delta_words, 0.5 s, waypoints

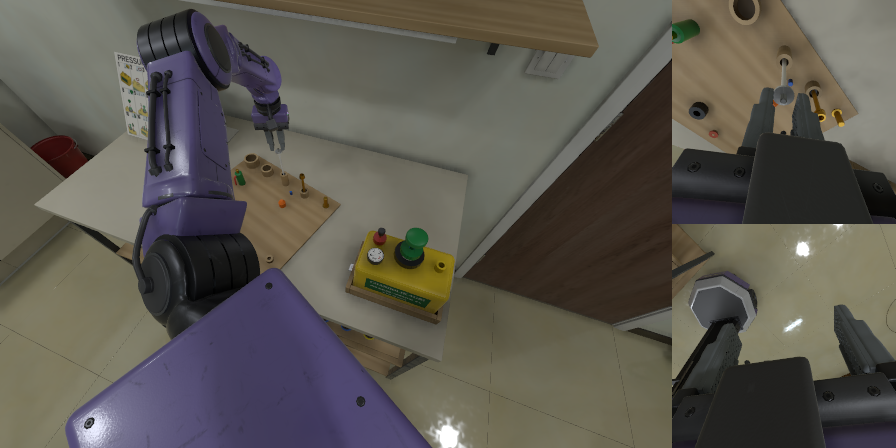R 652 283 -250, 0 100 0, 67 0 -74, 94. L -182 564 677, 0 100 0, 100 0 6, 21. Base. Head 48 56. Camera 748, 0 83 56, 100 0 0

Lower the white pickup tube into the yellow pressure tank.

L down 11 tipaway 0 close 21 B500500500
